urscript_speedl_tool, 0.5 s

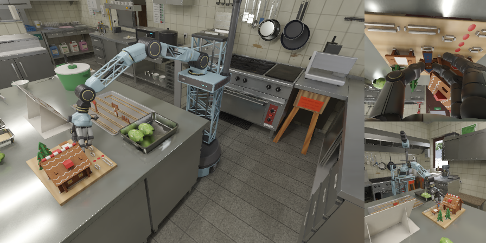R -563 687 773, -25 90 -36, 80 -2 -60, 14, tips 0 -12 176, 30 50 178, 0 26 178, -30 115 164. Base. Camera 794, 2 57 82, 100 -3 0

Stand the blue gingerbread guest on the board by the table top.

speedl(in_tool([0.004, -0.002, 0.012, 0.00, 0.00, 0.00]), a=5)
rq_move(255)
set_thumb([0.000, 0.000, 0.000])
set_index([0.000, 0.000, 0.000])
set_middle([0.000, 0.000, 0.000])
set_ring([0.000, 0.000, 0.000])
set_base([0.000, 0.000, 0.000])
